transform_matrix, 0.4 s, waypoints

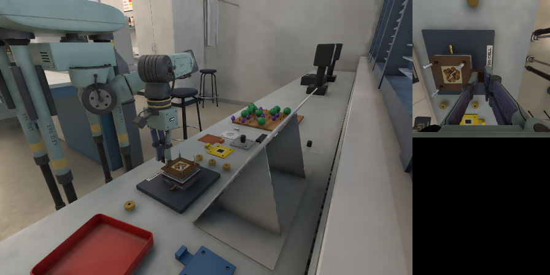R 544 -2 84, 0 0 -100, -100 1 0, 11. Base. Camera 953 -372 386, -52 75 -42, 82 57 -1
matrix: -0.010 -1.000 -0.004 0.544 -1.000 0.010 -0.001 -0.002 0.001 0.004 -1.000 0.084; gripper: 0.011
base: 0.000 0.000 0.000

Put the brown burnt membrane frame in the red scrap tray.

matrix: 0.009 -1.000 -0.001 0.548 -1.000 -0.009 -0.001 -0.019 0.001 0.001 -1.000 0.130; gripper: 0.000
